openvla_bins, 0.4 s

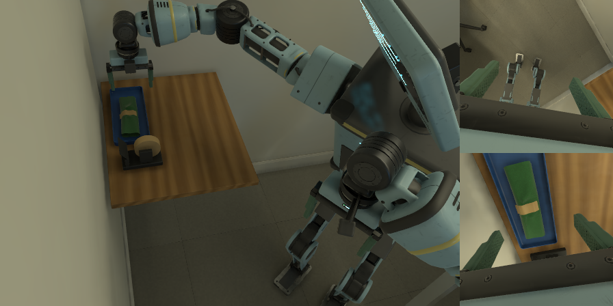R -321 -224 1251, -10 66 74, 96 -13 24, 110. L 203 149 737, -10 66 74, -76 -53 37, 110. Base. Camera 963, 10 -66 -74

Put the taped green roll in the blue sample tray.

done
